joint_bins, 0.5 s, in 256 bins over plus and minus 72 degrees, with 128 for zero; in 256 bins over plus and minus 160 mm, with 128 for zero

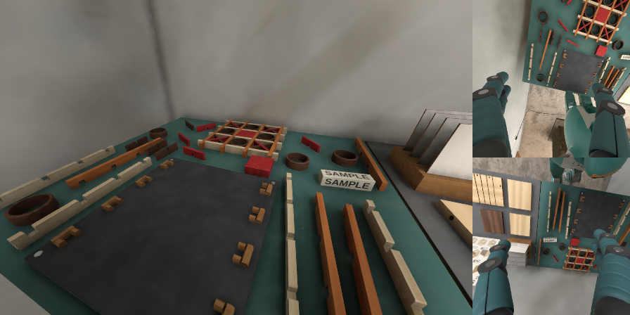R joints 121 66 -58 106 129 -113 -10, 319 -152 1261, 0 0 -100, 0 100 0, 126, tips 0 -75 146, 12 74 147, -12 74 147. L joints 131 13 100 53 -108 -115 47, 521 334 1264, 0 0 -100, 0 -100 0, 126, tips 0 75 145, 12 -74 147, -12 -74 147. Torso joints 480. Base. Head 10 30. Camera 198 15 1059, 85 15 -50, 17 -99 0

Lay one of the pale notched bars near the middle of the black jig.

128 128 128 128 128 128 128 255 128 128 128 128 128 128 128 128 128 128 128 128 128 128 128 128 255 128 128 128 128 128 128 128 128 128 128 131 107 132 128 128
